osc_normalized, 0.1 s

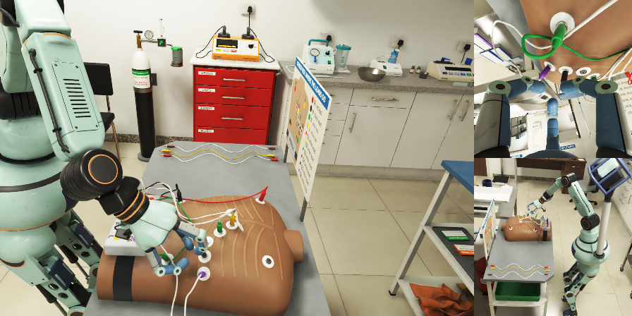R 489 -381 142, 65 5 -76, 52 70 49, 26, tips 0 -21 133, 18 10 133, -18 10 133. Base. Camera 538 -828 631, 5 86 -50, 100 -2 6

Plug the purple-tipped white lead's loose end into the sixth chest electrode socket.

[-0.039, 0.136, 0.033, -0.007, 0.044, 0.054, 0.63, 0.000, 0.000, 0.000, 0.000, 0.000, 0.000, 0.000, 0.000, 0.000, 0.000, 0.000, 0.000]
